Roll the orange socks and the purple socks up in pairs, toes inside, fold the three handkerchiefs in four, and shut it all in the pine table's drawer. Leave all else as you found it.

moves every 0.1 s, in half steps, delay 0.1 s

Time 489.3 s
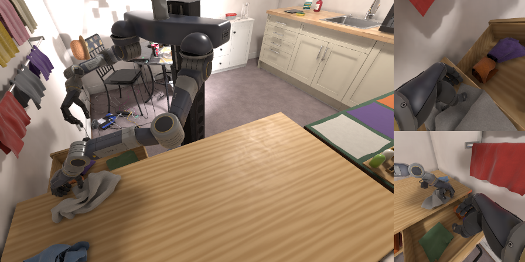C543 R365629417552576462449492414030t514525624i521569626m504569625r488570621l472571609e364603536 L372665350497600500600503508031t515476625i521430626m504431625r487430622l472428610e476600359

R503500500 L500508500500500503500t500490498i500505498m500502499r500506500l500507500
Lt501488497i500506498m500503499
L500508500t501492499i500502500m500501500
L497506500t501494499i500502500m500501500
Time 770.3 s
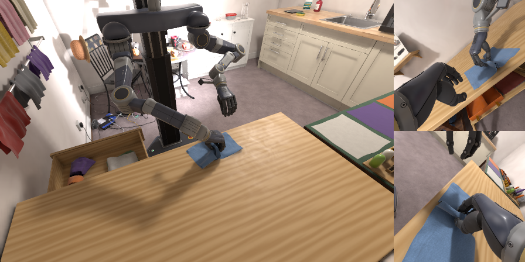C543 R517665400503600503586496550004t515540622i521558624m504560624r487558622l472560610e425603413 L534646442510591459477542588030t514476625i521431625m504430626r487430622l472429609e563609554

Rt501503499r500498500l501498500
Ri500497500
Rt500504499
Rm500498500
Rr500499500l500499500
Ri500497499
Rt501505499r500499500
R497502501m500498500
R497494501r500499500l500499500
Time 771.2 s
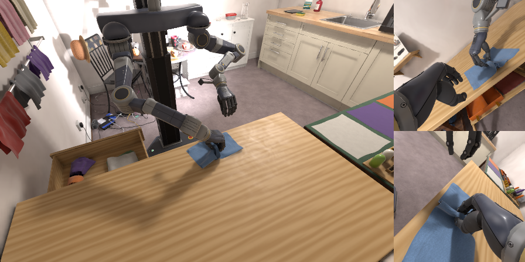C543 R517665400504600503586496550002t516541622i521556624m504558624r487555622l473557610e425603413 L534646442510591459477542588030t514476625i521431625m504430626r487430622l472429609e563609554

R497486501
R497478501t500505498i500496499m500498499r500498500l500499500
R497474501
R497472501
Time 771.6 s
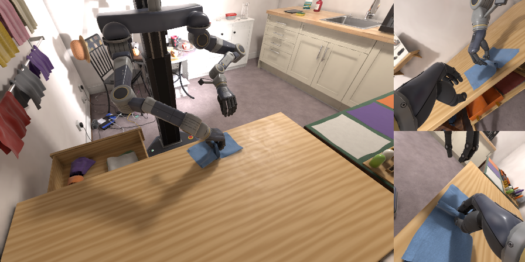C543 R517662400503600503586496550000t516541622i521557625m504557624r487554622l473556610e424602413 L534646442510591459477542588030t514476625i521431625m504430626r487430622l472429609e563609554

R497472501l500499500e497480492
R499470502
R499468502
R496466503
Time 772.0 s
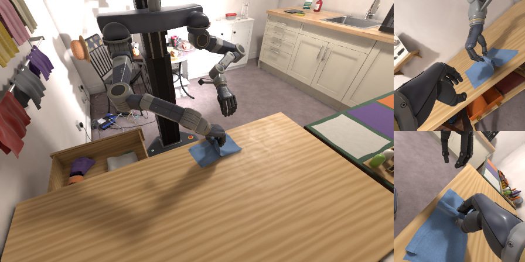C543 R517656400503600502586496550000t516541622i521556625m504557624r487553622l473555610e423599411 L534646442510591459477542588030t514476625i521431625m504430626r487430622l472429609e563609554

R496464503501502498500
R495460502501504498500
R495458502501504498500
R494456504
